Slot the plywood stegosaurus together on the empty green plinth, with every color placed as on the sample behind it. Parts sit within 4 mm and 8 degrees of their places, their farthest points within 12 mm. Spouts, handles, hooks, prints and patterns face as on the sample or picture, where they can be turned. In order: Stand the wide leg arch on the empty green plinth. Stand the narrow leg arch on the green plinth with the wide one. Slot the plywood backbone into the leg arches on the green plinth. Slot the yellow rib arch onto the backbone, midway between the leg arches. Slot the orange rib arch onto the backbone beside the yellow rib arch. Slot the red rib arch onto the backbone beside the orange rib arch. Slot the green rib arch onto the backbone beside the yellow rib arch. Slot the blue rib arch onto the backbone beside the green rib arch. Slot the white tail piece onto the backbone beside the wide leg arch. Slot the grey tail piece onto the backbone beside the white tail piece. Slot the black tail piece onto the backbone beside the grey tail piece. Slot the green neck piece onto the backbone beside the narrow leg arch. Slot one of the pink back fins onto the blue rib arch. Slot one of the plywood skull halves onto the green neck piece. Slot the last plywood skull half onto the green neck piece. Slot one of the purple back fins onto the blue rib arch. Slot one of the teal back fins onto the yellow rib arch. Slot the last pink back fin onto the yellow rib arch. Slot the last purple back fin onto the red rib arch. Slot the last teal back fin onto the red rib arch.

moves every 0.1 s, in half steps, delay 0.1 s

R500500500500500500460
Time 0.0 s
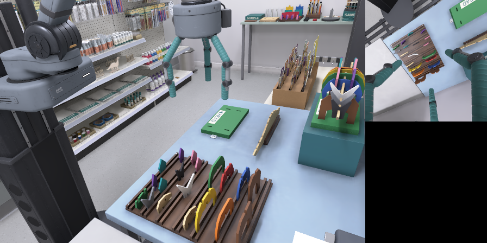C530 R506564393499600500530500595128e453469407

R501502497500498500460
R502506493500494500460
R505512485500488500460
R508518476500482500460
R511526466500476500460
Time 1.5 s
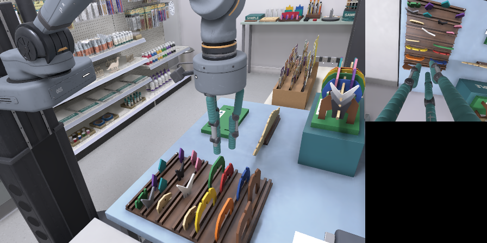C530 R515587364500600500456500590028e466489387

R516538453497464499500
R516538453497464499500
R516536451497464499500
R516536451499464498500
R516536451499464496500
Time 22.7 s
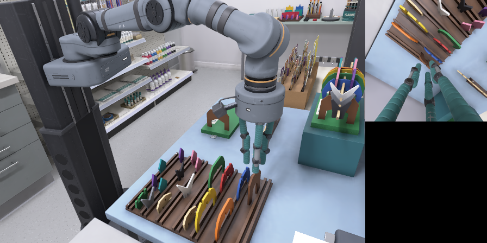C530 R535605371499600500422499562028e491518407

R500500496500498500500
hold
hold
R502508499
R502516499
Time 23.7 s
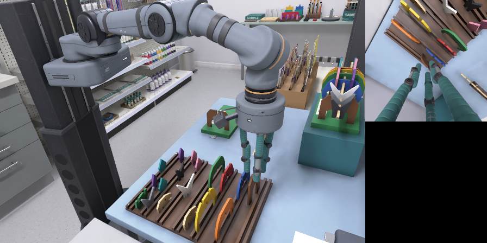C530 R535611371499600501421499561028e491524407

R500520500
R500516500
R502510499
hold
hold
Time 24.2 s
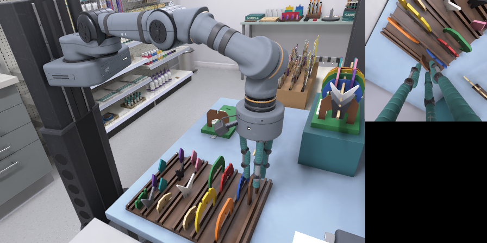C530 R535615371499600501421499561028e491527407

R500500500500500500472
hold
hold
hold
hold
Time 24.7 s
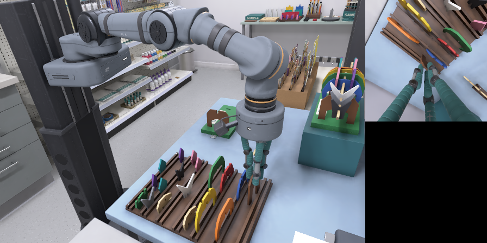C530 R535615371499600501421499561012e491527407

hold
hold
hold
R500490500
R500476500
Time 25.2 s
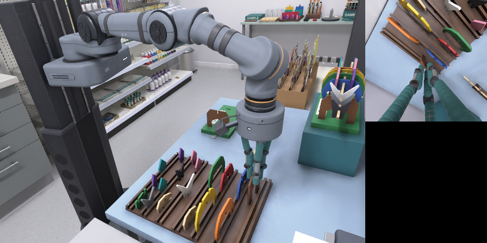C530 R535614371499600501421499561011e491526407

R500456500
R499438503500502500500
R499416515500506500500
R499408532500510500500
R501432566501520502500
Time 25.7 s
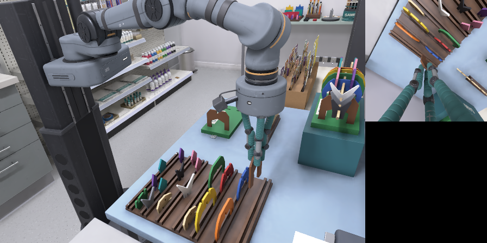C530 R536595374500600500424500565011e490509409

R501466594501530502500
R504486607501534502500
R504490612503536501500
R503492610503536501500
R503494608501536502500e501462559
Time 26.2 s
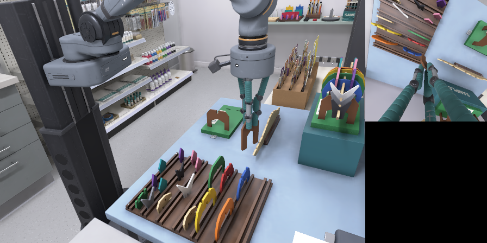C530 R537590402500600500448500585011e490489426

R505494609501536502500
R504494607503536501500
R504492607503536501500
R505492609502536499500
R505492609502536499500
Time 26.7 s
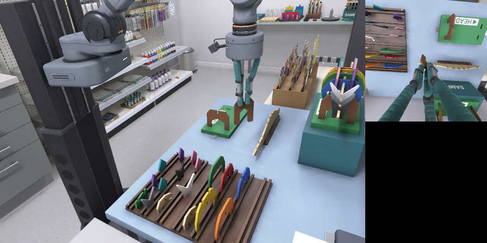C530 R538588432500600500480500598011e491481444

R504494607501536502500
R504498607501536502500
R506504607502536499500
R506518605502536499500
R505532603501534502500
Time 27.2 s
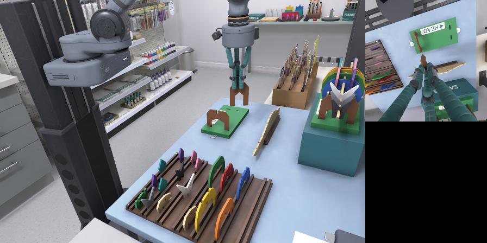C530 R540589462499600500514500599011e494479462

R504540601501534502500
R506542600502534499500
R504542599501532497500
R504542595502532499500
R505544575500526500500
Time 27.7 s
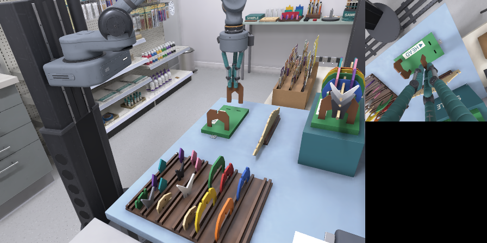C530 R541600489499600501544500590011e501485481

R504546550500516500500
R503538525501508497500
R500526506
R498512501
hold
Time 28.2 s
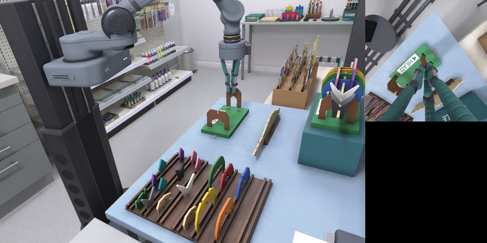C530 R542609496500600501551500586011e504491487

hold
hold
R500504500
R500508500
R502512499
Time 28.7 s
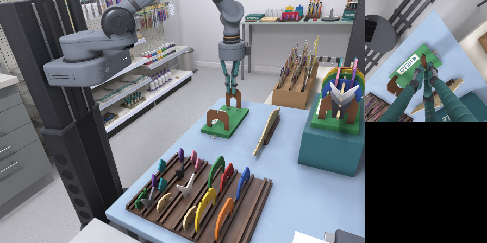C530 R542610496499600501551500586011e504491487

R500512500
R500510500
R500508500
R500508500
R500508500
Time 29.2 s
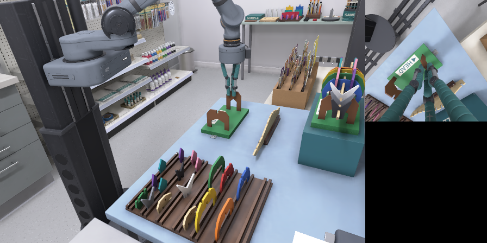C530 R542613496499600501551500586011e506493487

hold
hold
hold
R500506500
R500510500
R501512502
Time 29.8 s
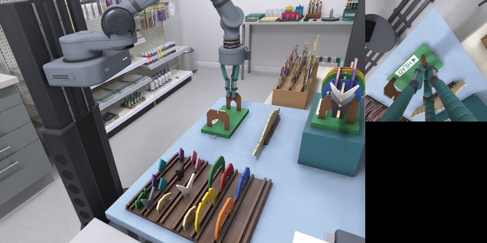C530 R542614496500600501551500586011e506494487

R502512499
hold
R500504500
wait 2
R500502500
R500500500501500502510
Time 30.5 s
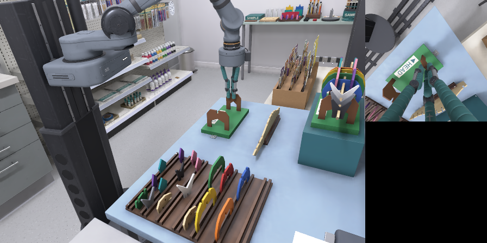C530 R542615496500600501551500586011e506495487

R500500500501500502507
hold
hold
R500498500
R500490500
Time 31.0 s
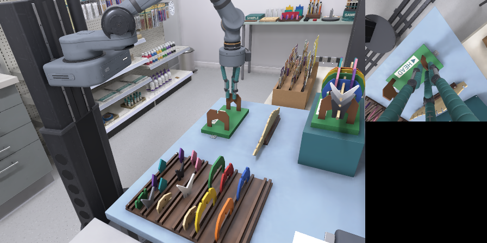C530 R542615496499600501551500586018e507495487

R499480498
R499464498
R501452497500498500500
R510460486500486500500
R518476474500474500510
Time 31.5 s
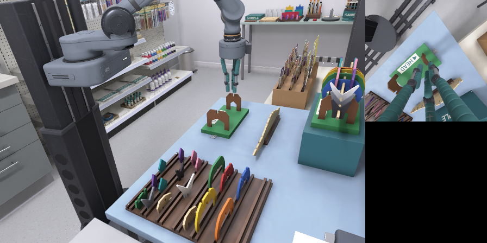C530 R543606495499600501547500588018e503489485

R522492468500468500500
R521500466500468500500
R520500469500468500500
R521500471500468500500
R521502471500470500500
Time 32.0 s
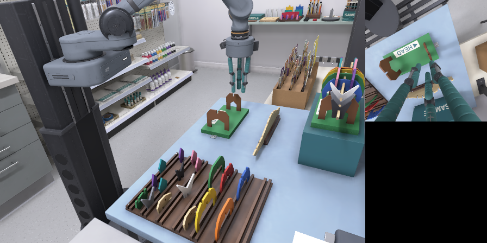C530 R548605486499600501518499598028e505492479

R521502471499470498500
R521502471499468498500
R520504469500468500500
R520504469500470500500
R521506471499470498500
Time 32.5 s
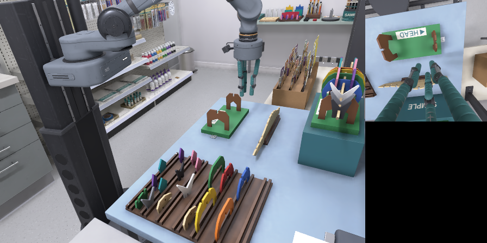C530 R554605478499600501488499599028e508496473

R522504473499468498500
R521504471500468500500
R522504468500470500500
R520506469500470500500
R521504471499468498500
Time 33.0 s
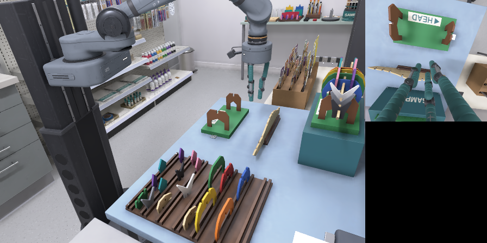C530 R560607470498600501459499591028e511502468

R521504471499468498500
R521504471499468498500
R521506471500470500500
R521504471500470500500
R521504471499468498500
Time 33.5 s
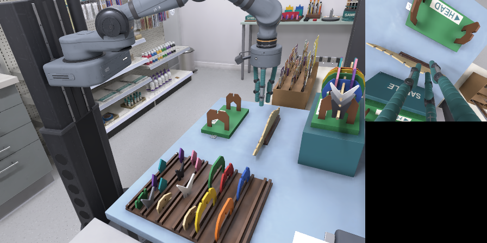C530 R565608461499600501434499575028e513509464

R521504471499468498500
R519506471500470500500
R519506476500474500500
R514508482500480500500
R510508486499486498500
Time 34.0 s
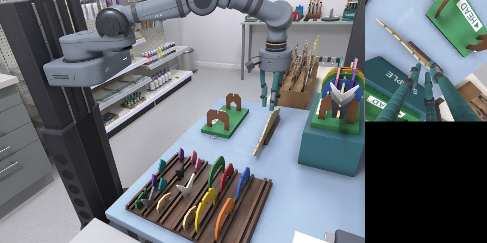C530 R570610454499600501417498555028e515518460

R505506492499492498500
R503502497500496500500
R502500499
hold
hold
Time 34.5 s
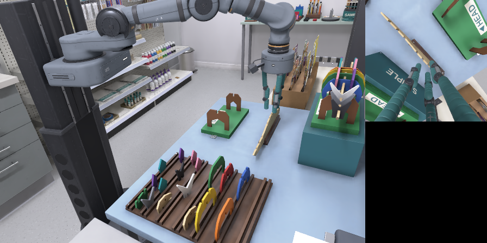C530 R571610453499600501414499551028e515520460

R500508500
R502516499
R502520499498500501500
R502520499
R500524500
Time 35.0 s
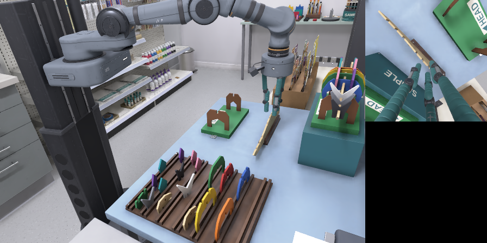C530 R571614453499600500414499551028e516524460

R499526498
R500530500
R502528499
R503520501
R502512499
